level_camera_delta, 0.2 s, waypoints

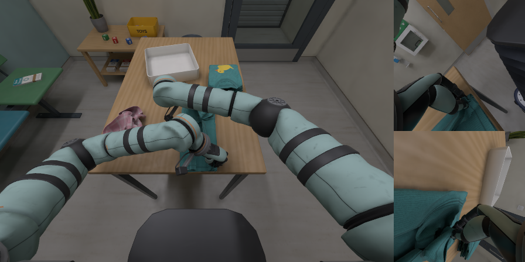R 12 456 412, 77 64 0, -26 32 91, 0, tips 13 33 105, 18 42 105, 3 39 106. L 59 472 170, -1 100 0, -100 -1 0, 0, tips 12 -31 105, 18 -42 105, 3 -38 105. Base. Head 0 48. Camera 1318, 0 84 54, 100 0 0

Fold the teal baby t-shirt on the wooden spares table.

R503497499t505537478i497475485m502487492 L506496500t505464479i497522487m502512492
